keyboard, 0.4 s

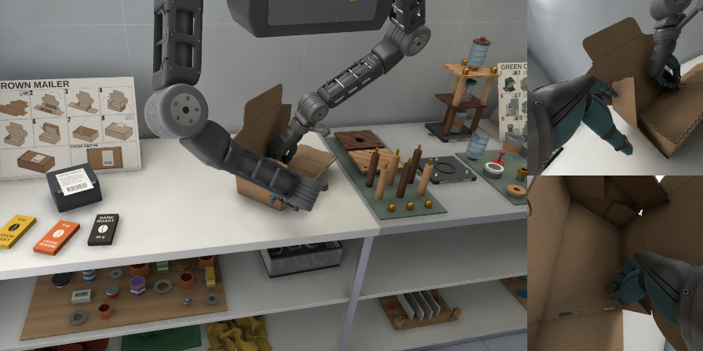R 100 733 1189, 5 95 31, -88 19 -43, 0, tips 11 37 124, 18 51 124, 4 49 123, -12 46 120. L 28 667 979, -28 81 51, 46 58 -67, 96, tips 15 12 123, 26 -99 126, 4 -106 125, -13 -107 121. Base. Camera 762, 3 55 84, 100 -5 0

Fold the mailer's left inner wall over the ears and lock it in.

R> ring 0 -1 0 L> d1 f1 i1 index -3 1 1
